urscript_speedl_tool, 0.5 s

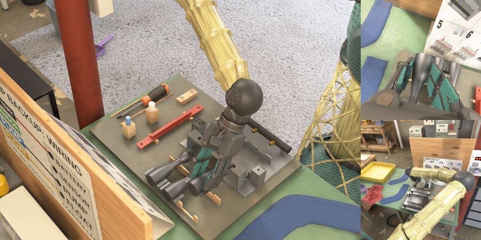R 73 976 749, -36 87 -33, -67 0 74, 41. Camera 1108, 1 72 70, 100 -1 0

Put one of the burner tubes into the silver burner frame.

speedl(in_tool([-0.182, -0.001, -0.103, 0.00, 0.00, 0.00]), a=5)
rq_move(191)
